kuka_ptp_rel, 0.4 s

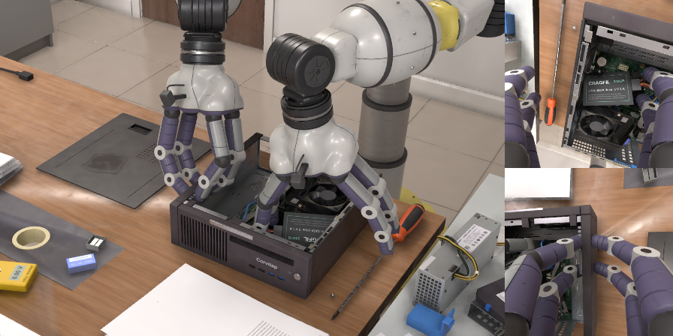R joints 78 -13 -59 29 55 -73 122, 1000 116 80, 30 22 -93, 10 -98 -19, 9, tips 29 -19 234, 29 16 232, -29 19 232, -29 -7 232. L joints 83 13 -77 32 -110 99 -53, 941 366 63, -11 16 -98, 31 -93 -19, 202, tips 30 115 234, 29 -115 234, -29 -116 235, -29 115 234. Torso joints 589. Camera 1924 924 930, -67 -50 -55, -61 79 2

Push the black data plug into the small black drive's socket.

R: GRIP(0.0)
L: PTP_REL {A1 -0.03, A2 0.02, A3 -0.01, A4 -0.07, A5 -0.01, A6 -0.06, A7 -0.08}
L: GRIP(201.2)
L: SET_thumb({thumb_x -1.0, thumb_y -0.3, thumb_z 0.0})
